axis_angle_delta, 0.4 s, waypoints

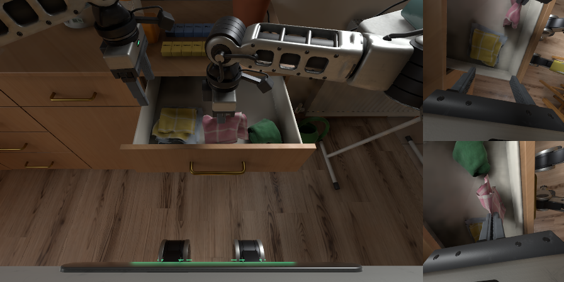R 442 -25 794, 4 0 -100, -100 -1 -4, 3. L 469 152 871, 1 -9 -100, -100 -1 -1, 76. Base. Head 0 57. Camera 110 0 1197, 54 0 -84, 0 -100 0

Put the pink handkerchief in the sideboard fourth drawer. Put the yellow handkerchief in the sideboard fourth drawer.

right position: 8.0 0.1 -7.1; rotation: -0.01 -1.00 0.01 11.9; gripper: 0.4
left position: 0.0 0.0 0.0
head: 0.0 -0.1
